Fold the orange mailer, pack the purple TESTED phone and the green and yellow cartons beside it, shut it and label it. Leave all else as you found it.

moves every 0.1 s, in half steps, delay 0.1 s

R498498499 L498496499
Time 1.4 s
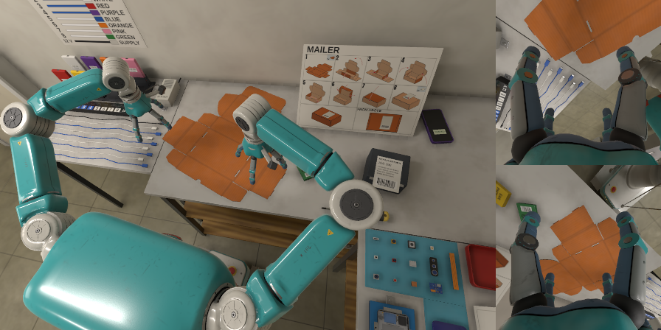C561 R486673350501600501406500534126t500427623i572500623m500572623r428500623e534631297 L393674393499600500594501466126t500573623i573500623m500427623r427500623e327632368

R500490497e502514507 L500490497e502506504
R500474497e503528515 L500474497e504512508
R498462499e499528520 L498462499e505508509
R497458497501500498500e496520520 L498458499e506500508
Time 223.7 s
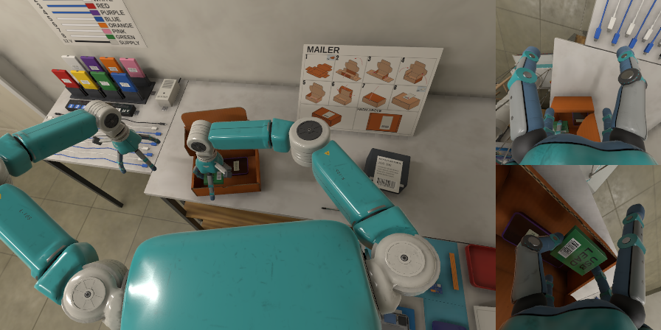C561 R444702352493600493400493497059t500464623i584500618m500537623r424500622e518641340 L385684366500600500427500569126t500573623i572500623m500427623r427500623e355601306

R501552498500500500500
R501552498
R498540499
R500528497500500500500
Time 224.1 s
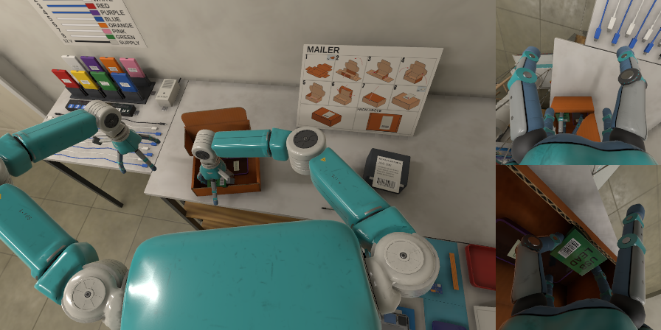C561 R444713353493600493400493497059t500464623i584500618m500537623r424500622e517647338 L385684366500600500427500569126t500573623i572500623m500427623r427500623e355601306

R501518498
R501512498
hold
hold
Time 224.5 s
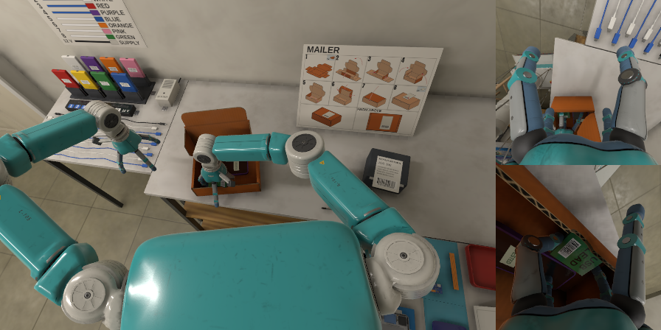C561 R444716352493600495400493497059t500464623i584500618m500537623r422500621e517649337 L385683365500600500427500569126t500573623i572500623m500427623r427500623e355601306

hold
hold
R502504501503500500500
R500504500510500498500
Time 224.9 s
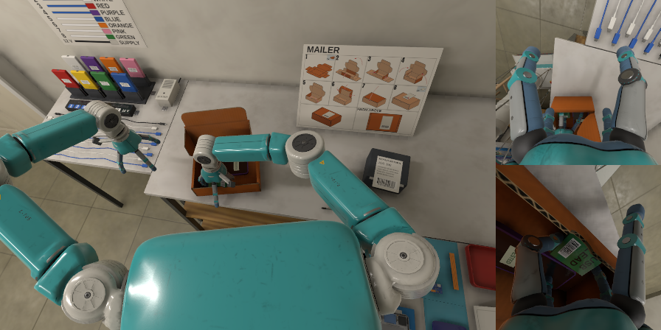C561 R444716352493600497400493497059t500464623i584500618m500537623r423500621e517649337 L385684365500600500427500569126t500573623i572500623m500427623r427500623e355601306

R501504498510500498500
R501504498507500498500
hold
hold
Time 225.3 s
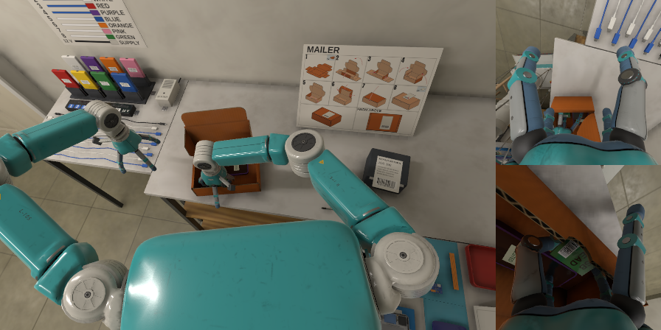C561 R444717353494600504400494497059t500464623i584500618m500537623r424500622e517648337 L385684365500600500427500569126t500573623i572500623m500427623r427500623e355601306

hold
Rt500510498m500486497
Rt500499500m500499500
Rt500498500m500501500
Rt500498500m500503500
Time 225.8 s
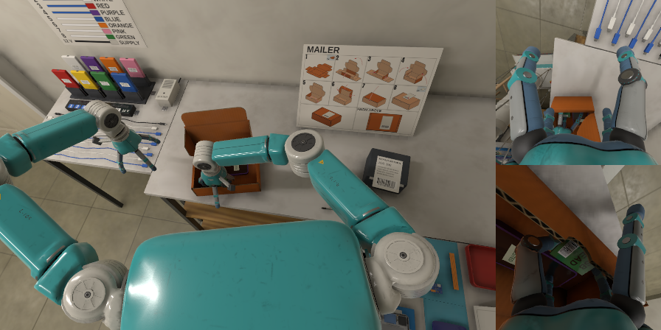C561 R444717353494600504400494497063t500461623i584500618m500538623r424500622e517648337 L385684366500600500427500569126t500573623i572500623m500427623r427500623e355601306

Rt500497500m500503500
Rt500496500i504500498m500504500r496500498
Ri505500496r486500491
Rt500498500i510500493r485500491
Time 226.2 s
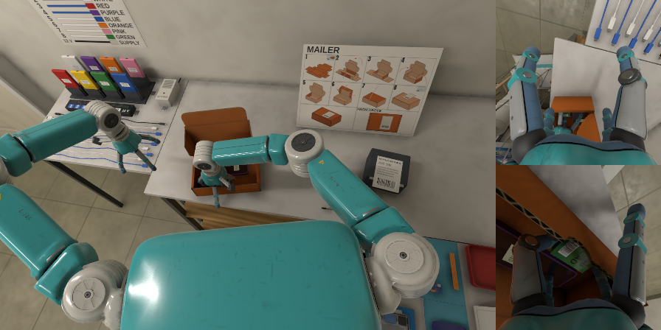C561 R444717353494600503400494497070t500458623i585500617m500542623r421500620e517648337 L385684366500600500427500569126t500573623i572500623m500427623r427500623e355601306

Ri510500493r484500489
Ri508500494
Rr494500495
Ri502500498
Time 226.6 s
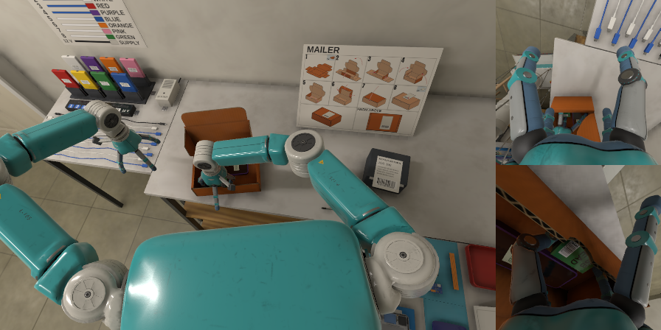C561 R444717353494600503400494497072t500457623i595500610m500542623r406500610e517648337 L385684366500600500427500569126t500573623i572500623m500427623r427500623e355601306

R500488497e499488502
R500472497r499500499
R501446498498500499500
R503420500497500500500
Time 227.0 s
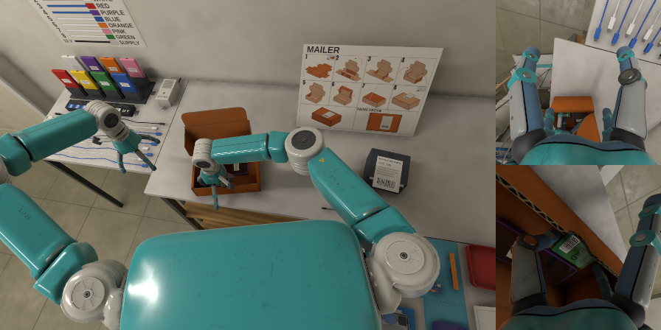C561 R444711352495600502400495497072t500457623i596500609m500542623r404500609e517644338 L385684366500600500427500569126t500573623i572500623m500427623r427500623e355601306

R509406492496500499500
R520408475497502497500
R534432456498502496500e534458518
R549460434497504495500e544470518
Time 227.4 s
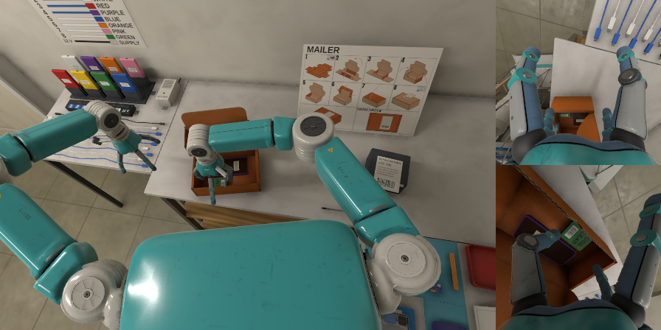C561 R448693347496600501400496498072t500457623i596500608m500543623r404500609e523634342 L385684366500600500427500569126t500573623i572500623m500427623r427500623e355601306

R564482431498506493500
R579492446499506494500
R592496464498508496500
R596500481497510497500
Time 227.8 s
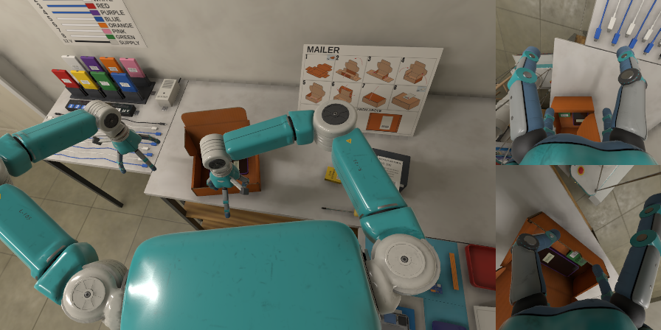C561 R465691336499600500400499503072t500457623i596500608m500543623r404500609e537632346 L385684366500600500427500569126t500573623i572500623m500427623r427500623e355601306

R599502490498510499500
R599502496498510499500
R601502503500510500500
R599504509500510500500
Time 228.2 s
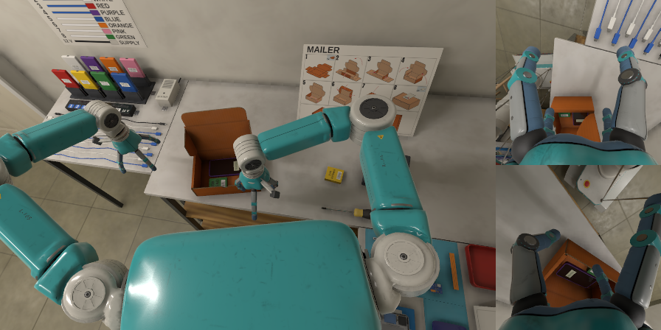C561 R487692336499600500401499511072t500457623i596500608m500543623r404500609e559633346 L385684366500600500427500569126t500573623i572500623m500427623r427500623e355601306

R598506513498512499500
R594508521498512499500e594492474
R595510526501512498500
R592510529501512498500
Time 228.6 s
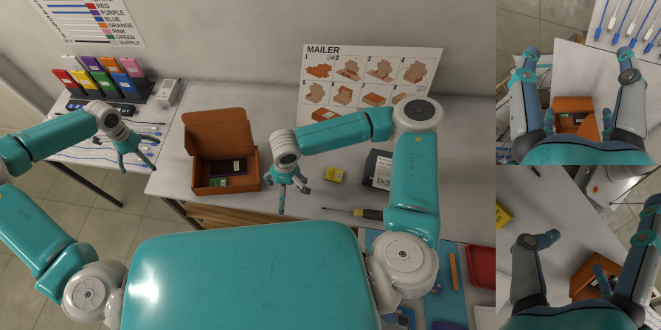C561 R508694341499600500402499520072t500457623i596500608m500543623r404500609e580631341 L385684366500600500427500569126t500573623i572500623m500427623r427500623e355601306

R590510533498512499500
R590512535500512500500
R592512537500512500500
R592512537500510500500
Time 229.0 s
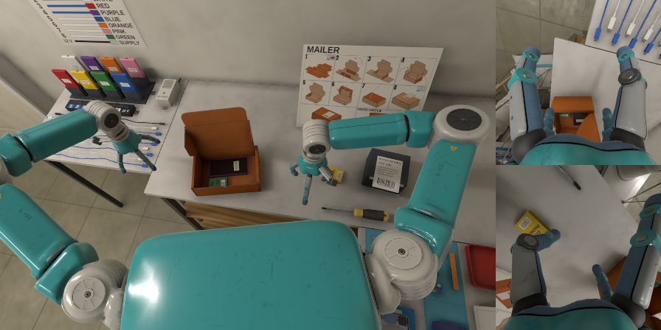C561 R528697348500600500404500528072t500457623i596500608m500543623r404500609e597631331 L385684366500600500427500569126t500573623i572500623m500427623r427500623e355601306

R583510532500510500500
R568508525501508498500
R550504521501506498500
R537504515500506500500
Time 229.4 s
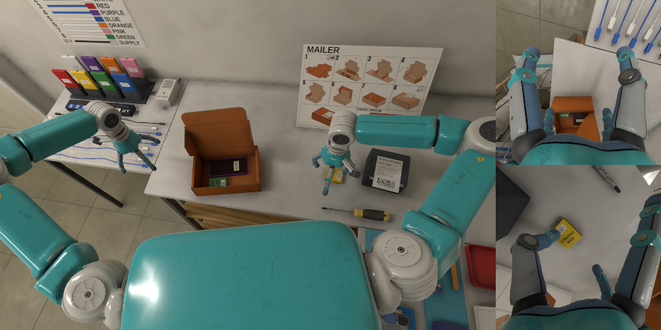C561 R543700355500600500406500534072t500457623i596500608m500543623r404500609e606630323 L385684366500600500427500569126t500573623i572500623m500427623r427500623e355601306

R524502509
hold
hold
hold
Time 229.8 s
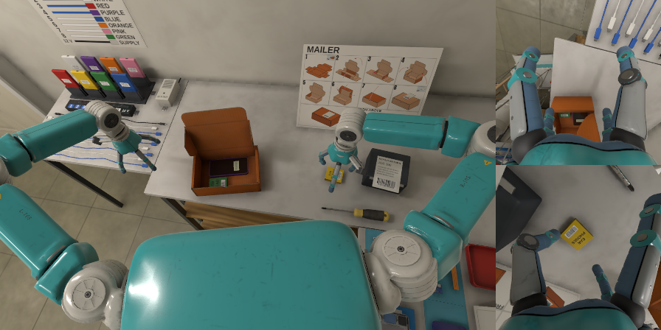C561 R546700356499600500407500536072t500457623i596500608m500543623r404500609e608629321 L385684366500600500427500569126t500573623i572500623m500427623r427500623e355601306

R501510498
R503524500
R506536502e497512503
R505542504
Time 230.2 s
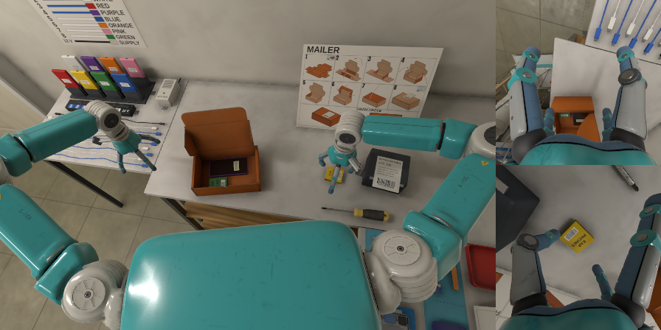C561 R547706356500600499407500536072t500457623i596500608m500543623r404500609e608631322 L385684366500600500427500569126t500573623i572500623m500427623r427500623e355601306

R503544503
R503546500
R503536500
R500526497
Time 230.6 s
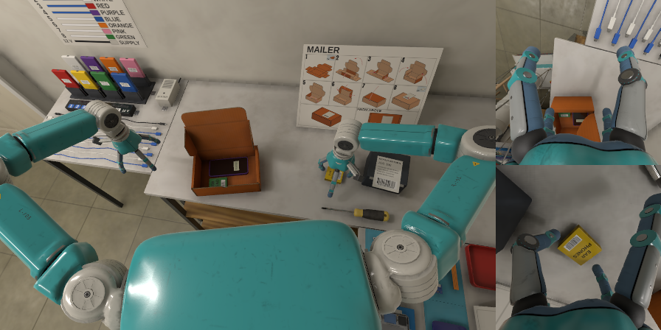C561 R547715357500600499407500536072t500457623i596500608m500543623r404500609e606637323 L385684366500600500427500569126t500573623i572500623m500427623r427500623e355601306

R500516497
R501510498
hold
hold
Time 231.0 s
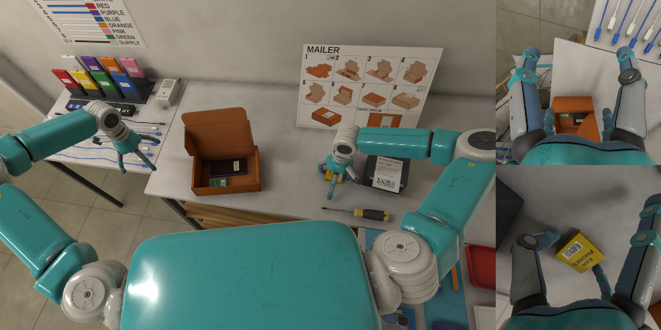C561 R548718357500600500407500536072t500457623i596500608m500543623r404500609e606638323 L385684366500600500427500569126t500573623i572500623m500427623r427500623e355601306

hold
Rt500505500m500495500
hold
Rt500505500m500495500
Rt500505500m500495500
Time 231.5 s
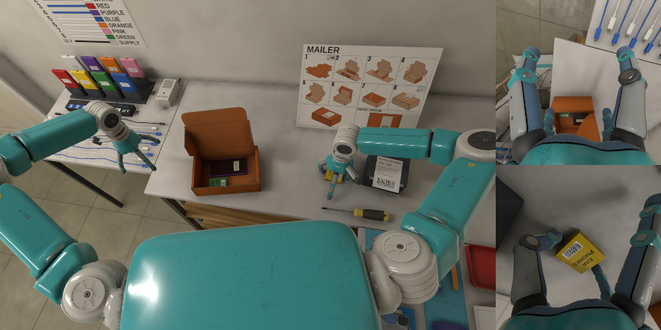C561 R547718357500600500407500536063t500462623i596500608m500539623r404500609e606638323 L385684366500600500427500569126t500573623i572500623m500427623r427500623e355601306

Rt500505500m500495500
Rt500505500m500495500
Rt500505500m500495500
Rt500505500m500495500
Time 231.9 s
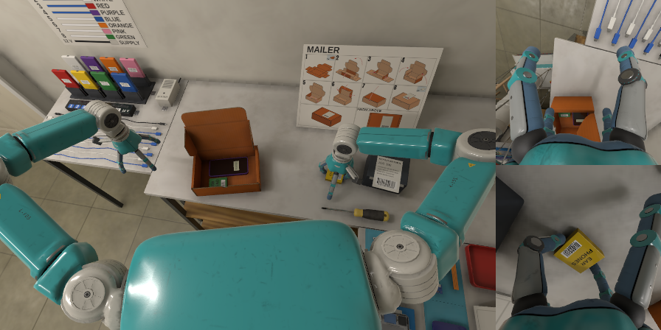C561 R548718357500600500407500536053t500467624i596500608m500534624r404500609e606638323 L385684366500600500427500569126t500573623i572500623m500427623r427500623e355601306

Rt500504499m500495499
Rt500510496i496500503m500485495r502500502
Rt500516494i495500504m500476491r504500503
Rt500518493i495500504m500474489r505500504
Ri495500504m500474490r505500504
